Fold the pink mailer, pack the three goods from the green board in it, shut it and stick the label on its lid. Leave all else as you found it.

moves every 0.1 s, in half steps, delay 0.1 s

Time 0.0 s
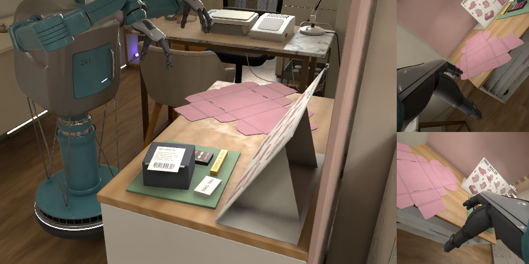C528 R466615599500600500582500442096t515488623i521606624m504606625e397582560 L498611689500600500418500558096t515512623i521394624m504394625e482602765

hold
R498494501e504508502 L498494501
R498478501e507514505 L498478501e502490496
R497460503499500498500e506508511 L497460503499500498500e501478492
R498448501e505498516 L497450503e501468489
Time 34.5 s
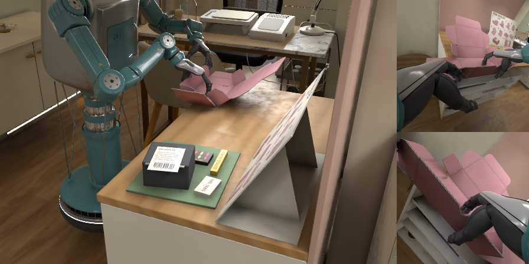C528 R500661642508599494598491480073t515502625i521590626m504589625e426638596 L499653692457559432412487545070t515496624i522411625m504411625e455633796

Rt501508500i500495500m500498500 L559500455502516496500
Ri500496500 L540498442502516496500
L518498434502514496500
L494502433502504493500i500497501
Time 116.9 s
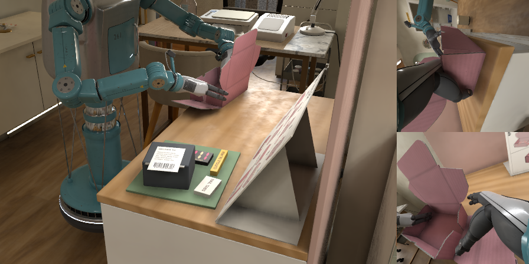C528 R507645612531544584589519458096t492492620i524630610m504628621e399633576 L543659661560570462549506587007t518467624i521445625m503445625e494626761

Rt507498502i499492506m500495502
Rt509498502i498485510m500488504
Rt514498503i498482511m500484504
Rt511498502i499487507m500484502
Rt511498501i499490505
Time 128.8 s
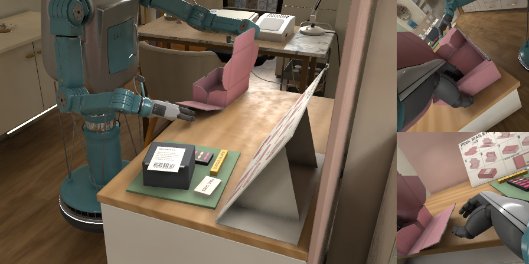C528 R493657587560544567575498434036t515522624i521572625m504572625e389656612 L538660660502600504541495591045t515483624i521422625m504424625e503612731

R547502570497506497500e496502508 Li501505500
R539500561497502497500e500500500
R530498543e504500499
R520496528499500498500e505502503 Li501506501
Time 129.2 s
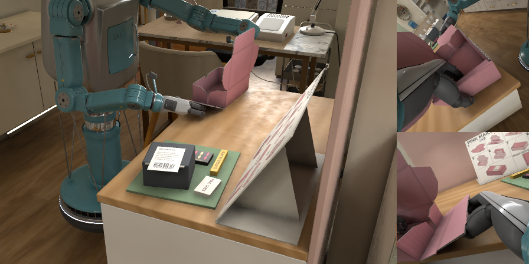C528 R502658600563543565573495432036t515522624i521572625m504572625e389656613 L538660660502600504541495591045t515483624i521422625m504424625e503612731

R516496523500500497500e504502505
R513492523496502493500e496500501 Lm499499500
R511486520493504485500e488500504 Li500506500
R506486513493504485500e488502507
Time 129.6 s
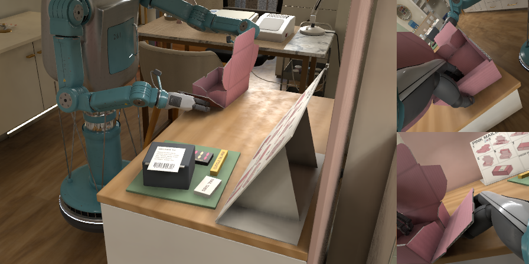C528 R505656605566541563572490431036t515522624i521572625m504572625e388656614 L538660660502600504541496591045t515483624i521422626m504423625e503611731

R504492507495502491500
Li500507499m501500500
hold
hold
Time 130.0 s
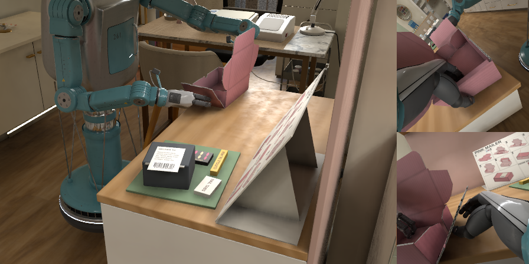C528 R505654606569539561570484431036t515522624i521572625m504572625e388657614 L538660660502600504541496591045t515483624i521423625m504423625e503612731

R508490509496498485500 Li501507500
R512478521490494472500
R513478525488488469500
R513482523489484473500e496476429
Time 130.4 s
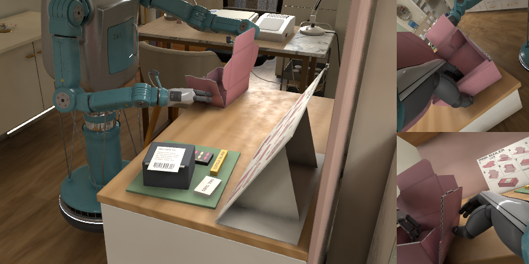C528 R507650610572532562570469436036t514522624i521572625m504572625e386655609 L538660660502600504541495591045t515483624i521423625m504423625e503612731

R512488518489484478500t501499501e508482450 Lm499501500
R514488517489482478500e523500499 Li500508500
R515484521487480475500e537514539
R514484520481472474500t502500500e549510532
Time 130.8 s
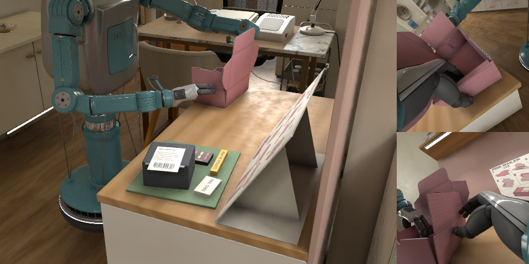C528 R509648613568526568571454447037t514521625i521572625m504572625e388653603 L538660660502600504541495591044t515483624i521423625m504424625e503612731

R511486514473462476500e557496497
R509490508469456478500t503500500 Lm501499500
R510492510468456480500t501500500
R512494511465458482500
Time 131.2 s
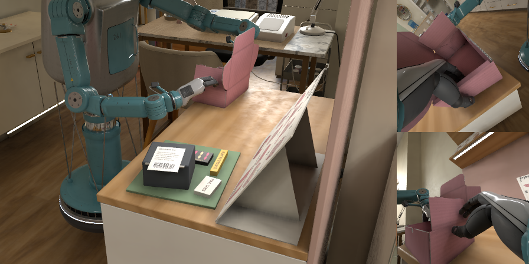C528 R510644616550531581571432483036t516521625i521572625m504572625e403651603 L538660660502600504541495591044t515483624i521425625m504424625e503612731

R510494512462460485500t499500500
R512498511455468493500 Lt500498500i501505500
R513502513449476498500 Li500503500
R514506514443480500500m500502501 Lt500495500i500501500
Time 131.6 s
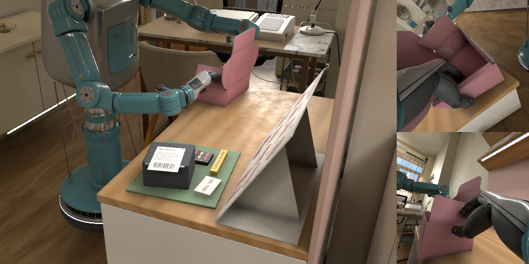C528 R511643618534553577565427522035t515521625i521572625m504570624e414643594 L538660660502600505541495591045t515486624i521428625m505424625e504612731

R515508516442482501500i501500500m500503502 Lt500494500m499499501
R515510516443484503500m500504502 Li500500501
R515510516443484500500m500505503 Lt500493500i500499501
R515510516443482500500m500506503 Li500498501
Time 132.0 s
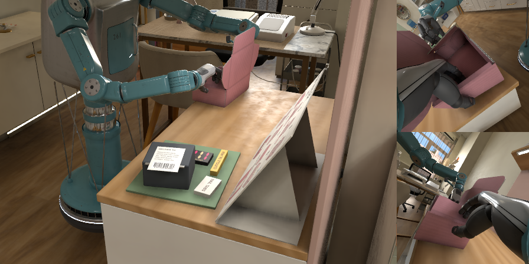C528 R513645620526581553559443557035t515521625i522572625m504570624e421635587 L538660661503600505541494591045t515485625i521427625m504424625e504612731

R514510514443484503500i499500500 Lt500493499
R514514511448488512500m500503501 L501532507t500492499i500497501
R516520507455492521500
R519524505459494526500 Li501497501
